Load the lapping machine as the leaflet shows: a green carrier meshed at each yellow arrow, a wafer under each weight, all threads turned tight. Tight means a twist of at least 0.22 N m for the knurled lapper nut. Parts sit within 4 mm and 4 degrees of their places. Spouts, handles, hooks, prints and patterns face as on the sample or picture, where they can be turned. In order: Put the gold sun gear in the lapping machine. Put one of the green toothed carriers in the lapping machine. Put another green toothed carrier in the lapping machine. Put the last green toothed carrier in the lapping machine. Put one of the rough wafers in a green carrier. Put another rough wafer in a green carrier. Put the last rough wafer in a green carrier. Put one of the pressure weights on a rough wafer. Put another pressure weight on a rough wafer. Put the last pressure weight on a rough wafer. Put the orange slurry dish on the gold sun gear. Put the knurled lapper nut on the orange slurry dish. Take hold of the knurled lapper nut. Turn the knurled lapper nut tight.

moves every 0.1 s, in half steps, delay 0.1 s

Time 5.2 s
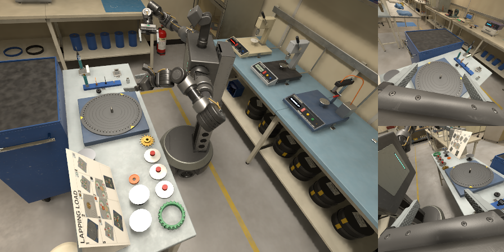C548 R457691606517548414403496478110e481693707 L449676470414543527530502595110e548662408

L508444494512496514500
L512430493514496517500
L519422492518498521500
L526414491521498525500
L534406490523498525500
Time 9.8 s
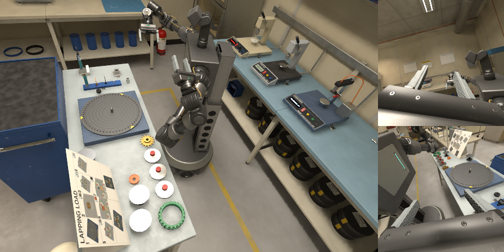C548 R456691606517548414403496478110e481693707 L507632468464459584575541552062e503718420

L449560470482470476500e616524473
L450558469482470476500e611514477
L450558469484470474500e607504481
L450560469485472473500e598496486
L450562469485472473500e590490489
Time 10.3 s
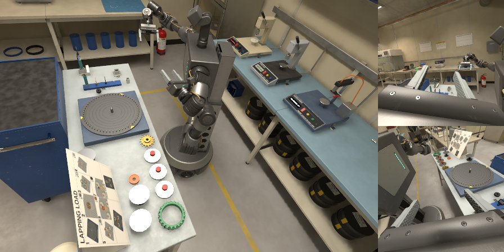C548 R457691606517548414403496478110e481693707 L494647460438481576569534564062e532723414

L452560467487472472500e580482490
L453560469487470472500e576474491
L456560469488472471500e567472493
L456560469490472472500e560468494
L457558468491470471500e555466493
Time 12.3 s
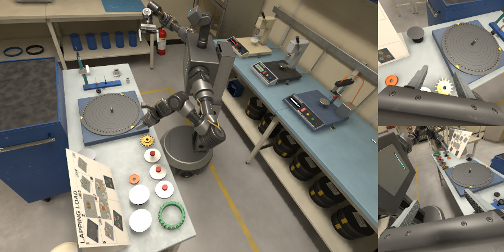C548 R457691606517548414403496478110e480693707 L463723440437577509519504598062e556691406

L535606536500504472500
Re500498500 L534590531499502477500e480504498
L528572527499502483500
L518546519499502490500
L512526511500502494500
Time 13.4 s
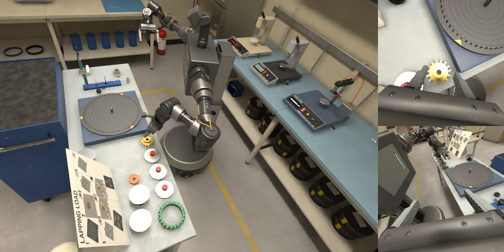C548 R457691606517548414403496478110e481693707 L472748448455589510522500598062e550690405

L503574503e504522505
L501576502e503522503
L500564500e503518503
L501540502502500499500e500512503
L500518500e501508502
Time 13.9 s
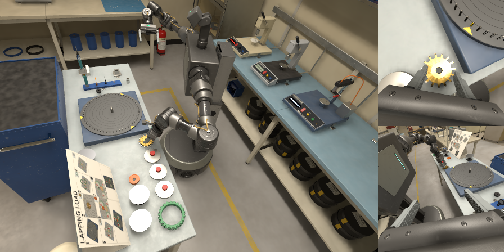C548 R457691606517548414403496478110e480693707 L472765449456589510522500598062e551694405

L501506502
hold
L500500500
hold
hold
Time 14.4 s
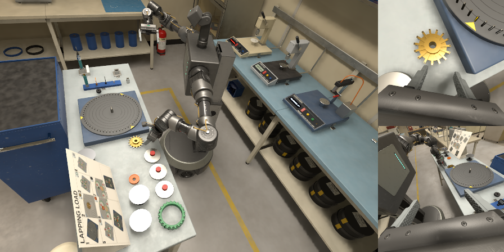C548 R457691606517548414403496478110e480693707 L472767449456589510522499598062e551695405

L500490500
L497478500
L487466497
L471460493
L450466487498500501500
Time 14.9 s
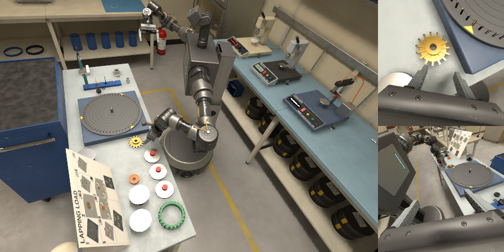C548 R457691606517548414403496478110e480693707 L471764448456589510522499598062e550694405

L435476482
L439502483
L454526489
L476540494
L492538496
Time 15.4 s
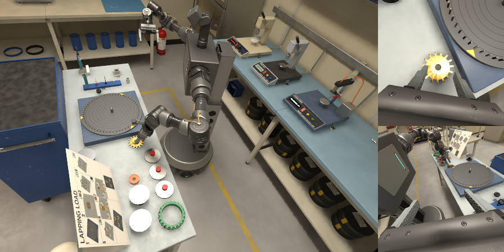C548 R456691606517548414403496478110e480693707 L458761445456589510522500598062e538683405

L502528499
L503514500e496496501
L501506502e496492501
hold
hold
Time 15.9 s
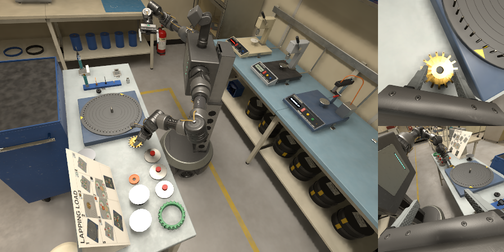C548 R457691606517548414403496478110e481693707 L457767445456589510522500598062e535681405

hold
L500488500
L500476500
L494468500
L490470498
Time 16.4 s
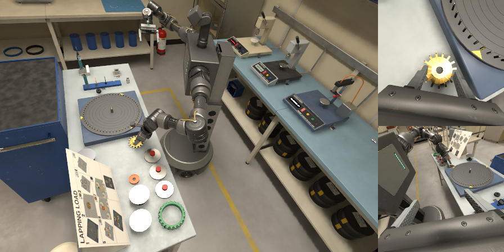C548 R457691606517548414403496478110e481693707 L457764445456589510522500598062e536681405

L487486497
L490508498
L496526498
L499530498
L500522500
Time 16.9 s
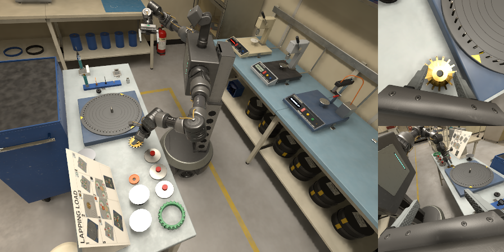C548 R457691606517548414403496478110e481693707 L455765444456589510522500598062e534679405

L501512502
hold
hold
L500500500
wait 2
L500500500502500499460
L500500500502500499460
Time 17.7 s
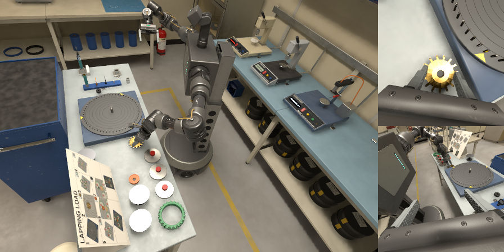C548 R457691606517548414403496478110e481693707 L455767444456589510522500598062e532679405

L500500500500500500460
L500500500500500500460
L500500500500500500490
L500500500500500500490
L500490500500498500490
L500474497
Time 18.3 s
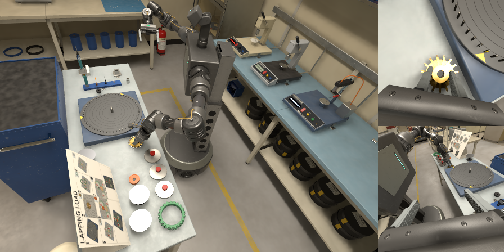C548 R457691606517548414403496478110e481693707 L455767444456589510522500598039e532679405

L496450493498494501500
L494428487498490501500
L483410496498488501500
L465406514e465446511
L445416541
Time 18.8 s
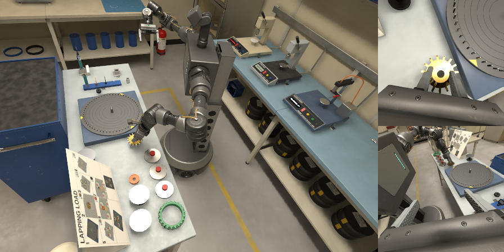C548 R457691606517548414403496478110e480693707 L454755442456589507516500599039e534676405

L431432564500502500500
L425446581501504502500
L427460590501504502500
L427466593500504503500
L427474593
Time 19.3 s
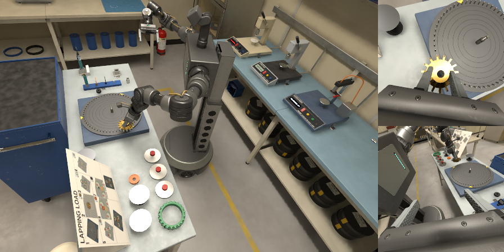C548 R456691606517548414403496478110e480693707 L438740458456589508517500599039e512655415

L427478593500502500500e398460578
L425480594
L430484590
L436486585500502503500
L445490575
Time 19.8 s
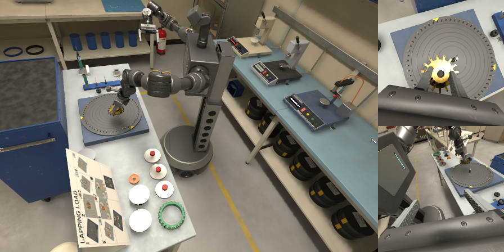C548 R456691606517548414403496478110e480693707 L419735481456590508518500598039e487644435

L455494561
L471504540
L486510517
L498514501
L503508497
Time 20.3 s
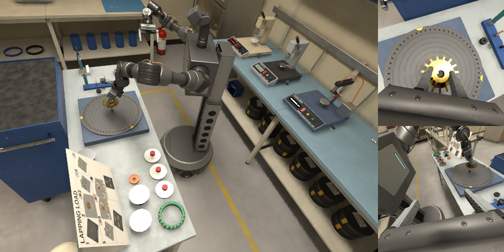C548 R456691606517548414403496478110e480693707 L409736494456589508519500598039e476643448

hold
L503498500500502500500
hold
hold
hold
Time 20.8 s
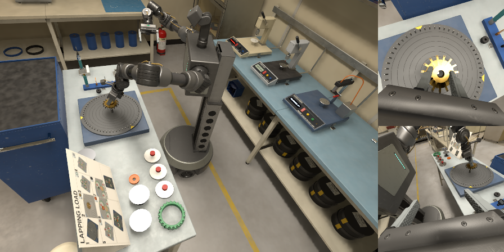C548 R456691606517548414403496478110e480693707 L409738494456589509520500598039e475644448

hold
hold
L501494502
hold
L503494500
hold
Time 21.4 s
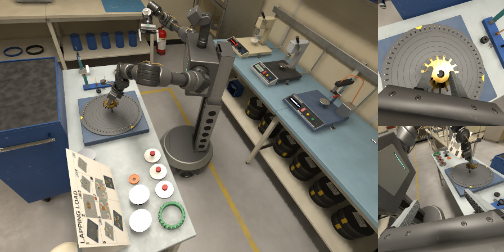C548 R456691606517548414403496478110e480693707 L409738494456589509520500598039e475644448

hold
hold
L502506496
L502516493
L502530493500498500500e492526491
L502536496
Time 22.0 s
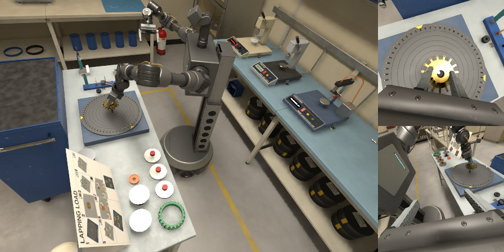C548 R456691606517548414403496478110e480693707 L409740493456589509520500598039e475645447

L502538499
L503536500
L501532502
L503528500
L503524500
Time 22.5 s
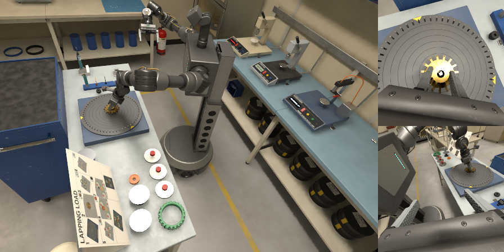C548 R456691606517548414403496478110e480693707 L409749493456589508519500598039e472652447

L503518500
L502512499
hold
L503498500
hold
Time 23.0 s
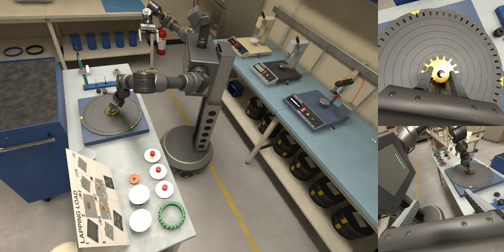C548 R456691606517548414403496478110e480693707 L409754493456589509519500598039e470655447

hold
L501500502500500500516
hold
hold
L502500499
L500492497
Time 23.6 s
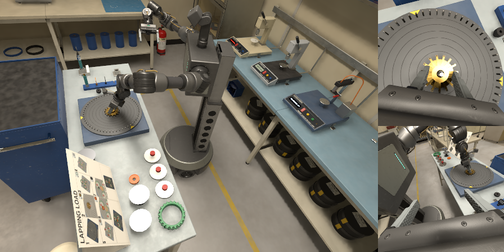C548 R457691606517548414403496478110e481693707 L409754493456589508519500598055e470655447

L502480499
L505460496
L511442491
L525434471500498500500
L547442447500496500500e564468446
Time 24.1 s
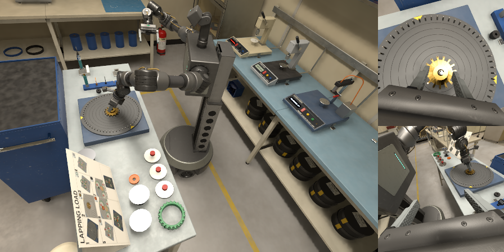C548 R456691606517548414403496478110e480693707 L410747492456589508519500598055e473650446

L565458425500492500500e577484427
L573476415501490502500
L576492410501488502500
L576502410500486500500
L573508410499484498500
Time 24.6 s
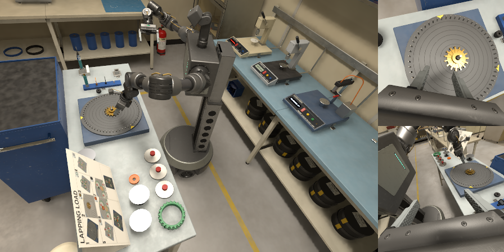C548 R457691606517548414403496478110e481693707 L425738475454589506512500599055e492647429

L575512409500480500500
L573516407500478500500
L574520404500476500500e602562441
L570520402498474501500e602574448
L570522402498472501500e600586458
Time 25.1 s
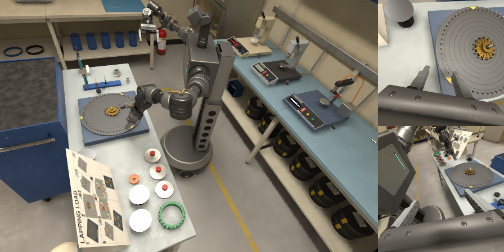C548 R457691606517548414403496478110e481693707 L444741452453588498495499600055e517657413

L567522402498470501500e599598466
L565520401499468498500e595618473
L559518411499470498500e579616486
L546512430499476498500e556592498
L532508447498482501500e537560503
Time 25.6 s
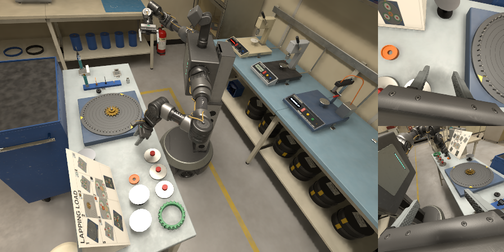C548 R457691606517548414403496478110e481693707 L460746428455588487471499596055e542684405

L527504454497484500500e533530501
L533506452497484500500e541514502
L544504437497480500500e549510506
L557506416500472500500e567516509
L567504402500468500500e573514512
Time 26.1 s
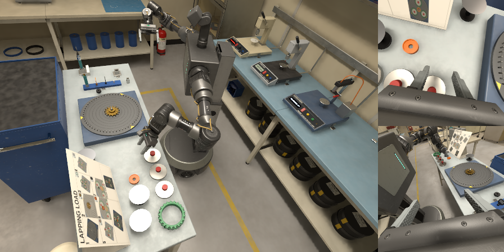C548 R456691606517548414403496478110e480693707 L469748415457588480457500590055e553693405

L571506401498466501500e570510515
L574504401497464500500e567508514
L575504403498464501500e557512518
L574504404498462501500e548514517
L576506404498460501500e544510515
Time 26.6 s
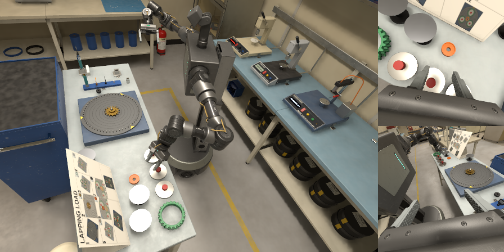C548 R457691606517548414403496478110e480693707 L486749391464588468433500574055e570697409

L576506404497460500500e534506513
L578506406497460500500e527504511
L575504409497460500500e521506509
L577506409500458500500
L577506409498458501500
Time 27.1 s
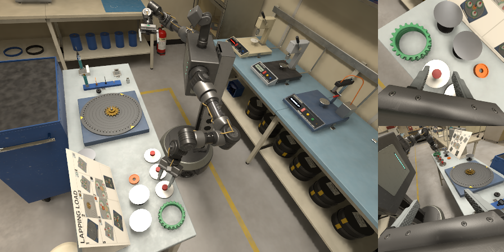C548 R457691606517548414403496478110e480693707 L506751367477587457412500548055e579699412

L580508409497460500500e503510503
L579508413497462500500e498508501
L573506415500464500500e487514497
L563506426500470500500e483512496
L549508443499478498500
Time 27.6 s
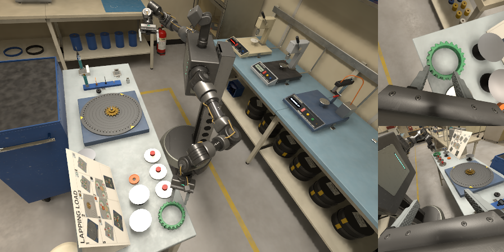C548 R457691606517548414403496478110e481693707 L525752345492587451401500516055e579701413

L530504464497486500500
L516502482
hold
L502500499499498498500
hold
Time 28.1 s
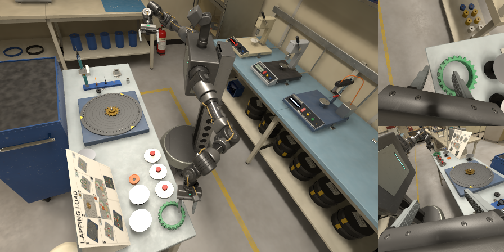C548 R457691606517548414403496478110e481693707 L533753337497587450400500505055e578701412

L497500500500500500500
hold
hold
hold
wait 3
L496510498500500500474
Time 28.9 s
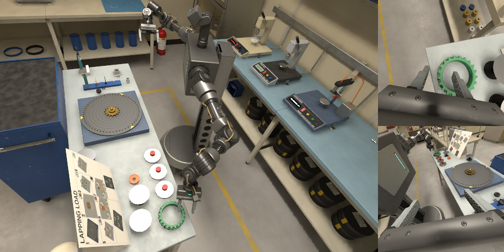C548 R457691606517548414403496478110e481693707 L533753337498587450400500504055e577701412

L495522497500502500500e496514501
L493536495500504500500e493530504
L495546494
L496546495500502500500
L499540498
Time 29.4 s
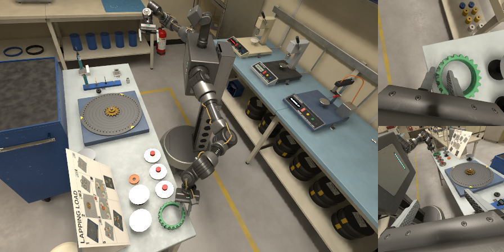C548 R457691606517548414403496478110e481693707 L532761335497587450400500506029e576705413

L498524501
L498510501
hold
L500500500
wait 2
L500500500500500500470
hold
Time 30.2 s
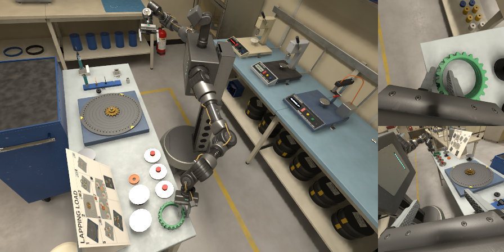C548 R457691606517548414403496478110e481693707 L531765335497587450400500506029e576707413

hold
hold
hold
hold
Le500512503
Le491530505
